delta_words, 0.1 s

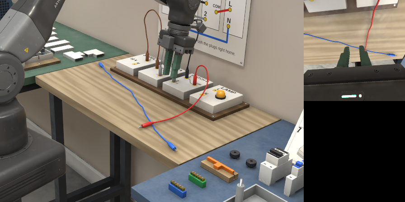R 71 543 1404, -15 98 -12, 65 0 -76, 23. Base. Camera 1473, 1 41 91, 100 -3 0

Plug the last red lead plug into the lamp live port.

R left 17 down 8 near 31 tipnear 9 cw 1 tipleft 11 B500500500
